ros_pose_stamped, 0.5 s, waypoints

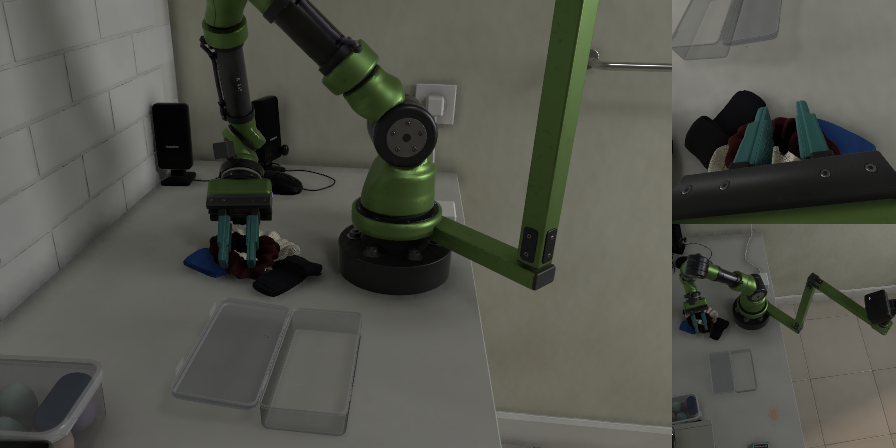R 203 -118 31, 46 66 -60, 82 -57 0, 28. Camera 557 575 436, -56 -72 -42, -79 61 1
pose: {position: {x: 0.2027, y: -0.1175, z: 0.0310}, orientation: {x: -0.792, y: -0.414, z: -0.398, w: 0.206}}
gripper: {position: 0.0285}

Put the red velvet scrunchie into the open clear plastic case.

pose: {position: {x: 0.2031, y: -0.1169, z: 0.0228}, orientation: {x: -0.793, y: -0.414, z: -0.397, w: 0.205}}
gripper: {position: 0.0185}
